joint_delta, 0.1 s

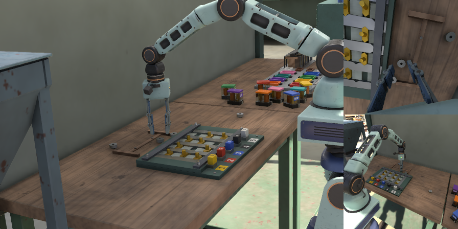R joints -8 56 -6 68 6 56 -113, 654 55 939, 0 0 -100, 91 42 0, 43. Torso joints 439. Base. Camera -335 1634 1539, 49 -83 -28, -87 -49 -6

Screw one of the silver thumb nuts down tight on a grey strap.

R501505501499499490496500 B500500500
